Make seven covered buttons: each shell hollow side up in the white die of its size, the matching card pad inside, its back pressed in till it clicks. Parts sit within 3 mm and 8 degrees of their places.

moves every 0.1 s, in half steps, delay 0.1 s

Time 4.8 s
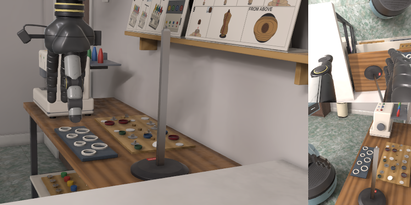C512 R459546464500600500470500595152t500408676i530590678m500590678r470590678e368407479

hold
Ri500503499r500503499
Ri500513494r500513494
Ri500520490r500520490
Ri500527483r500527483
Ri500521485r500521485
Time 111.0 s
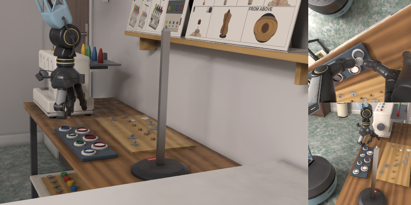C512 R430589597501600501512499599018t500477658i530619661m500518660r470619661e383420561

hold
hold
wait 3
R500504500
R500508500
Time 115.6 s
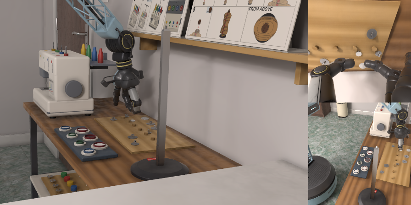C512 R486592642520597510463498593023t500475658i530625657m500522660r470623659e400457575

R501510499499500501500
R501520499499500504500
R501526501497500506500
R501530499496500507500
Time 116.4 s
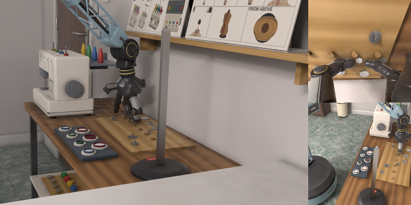C512 R486600642514599507463499593023t500475658i530625657m500522660r470623659e403466576

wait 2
Rt500503500m500496500r500502498
Rt500505500m500495500
Rm500495500
Rt500504500m500495500
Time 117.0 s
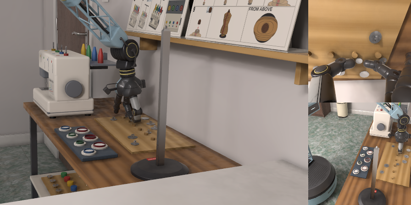C512 R486600642514599507463499593015t500479657i530625657m500518660r470622659e403466576

Rm500495500
Rt500499500m500499500
Ri500498502r500502498
Ri500497503r500501499
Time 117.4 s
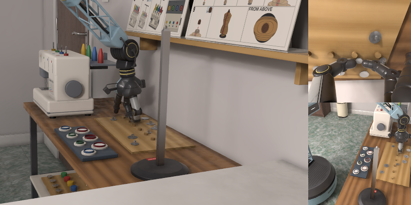C512 R486600642514599507463499593013t500480657i530624657m500516660r470622660e403466576

Ri500496503
Rt500500501i500497503m500499500r500501499
hold
hold
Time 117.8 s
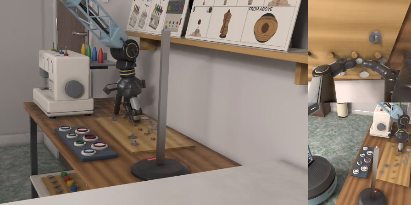C512 R486600642514599507463499593013t500480657i530621660m500516660r470620661e403466576

R500494500500500497500i500500499
R499482499501500496500
R498462496503498494500i500501499m500498500r500502498
R495446487503496494500t500501500
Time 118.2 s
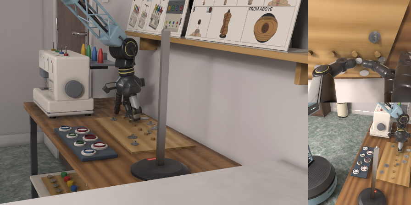C512 R486595641518598508462499593013t500479658i530617663m500515660r470619662e402462575

R482446460500492500500
R470456432496488507500
R463476410498486509500
R455492400499484504500m500498499
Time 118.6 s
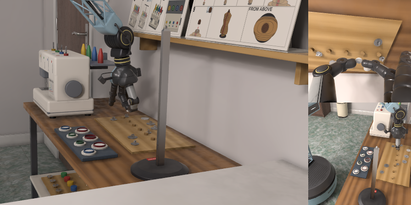C512 R481587628515599508455499589012t500479658i530618663m500515660r470618663e401448565

R454500396500482503500
R454500396500482503500
R455502395500480503500
R454502396499480501500
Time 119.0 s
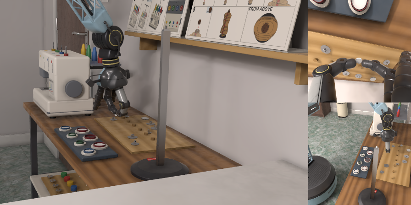C512 R469588603513599511441499581012t500479658i530618663m500515660r470618663e400436548

R454502396499480501500
R452500398500480503500
R454500396500482503500
R454502396501484501500
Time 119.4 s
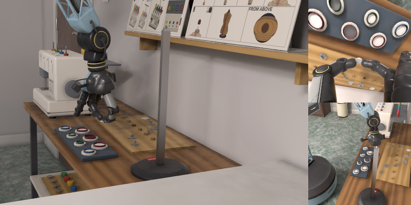C512 R461588583511599512431499573012t500479658i530618663m500515660r470618663e398428531

R456502403500484500500
R459502406499488501500
R467500424500492503500
R473500440501494501500
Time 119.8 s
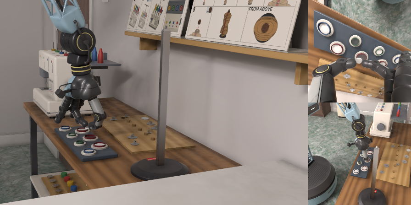C512 R451588562510599513424499566012t500479658i530618663m500515660r470618663e395424516

R481502458
R487502475
R497500489499500501500
hold
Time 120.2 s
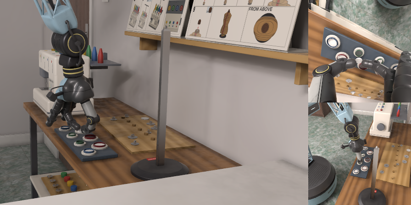C512 R449589557510599513424499565012t500479658i530618663m500515660r470618663e394423511

hold
hold
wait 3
R500504500
R500508500
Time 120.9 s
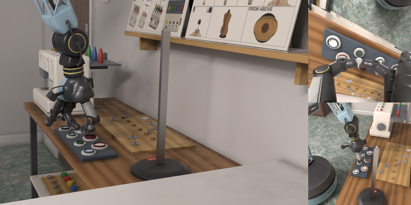C512 R449589557509599513424499565012t500479658i530618663m500515660r470618663e394423512

R500516500
R497522500
R497526500
R497526500
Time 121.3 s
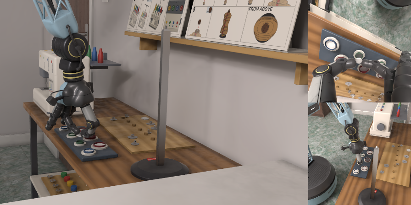C512 R449593557509599513424498565012t500479658i530618663m500515660r470618663e396426513

R500518500
R500510500
R500504500
hold
